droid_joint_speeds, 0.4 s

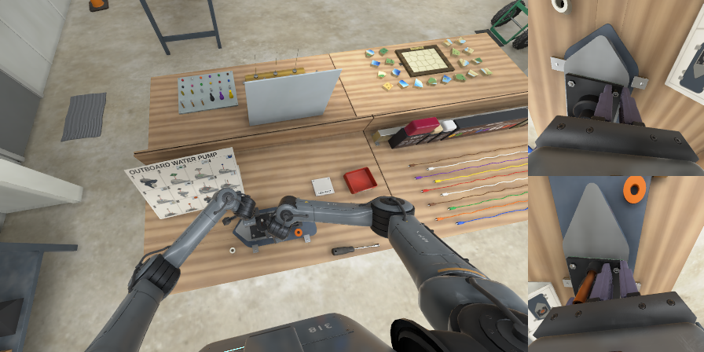R joints 36 26 -87 93 -61 -48 39, 283 -70 82, 3 3 -100, -97 -22 -4, 17. L joints 26 10 -57 71 -70 -58 30, 361 21 82, -3 -4 -100, 100 2 -3, 17. Torso joints 660. Base. Head -12 69. Camera 215 -11 967, 36 -7 -93, -20 -98 0

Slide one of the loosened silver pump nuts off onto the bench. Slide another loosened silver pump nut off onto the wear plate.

[-0.47, -0.01, 0.64, 0.00, -0.12, -0.31, 1.81, 0.82, 0.39, 0.11, -0.65, 0.05, 0.06, 0.48, -1.75, 0.82, -0.003, 0.000, 0.000, 0.000, 0.00, 0.00]
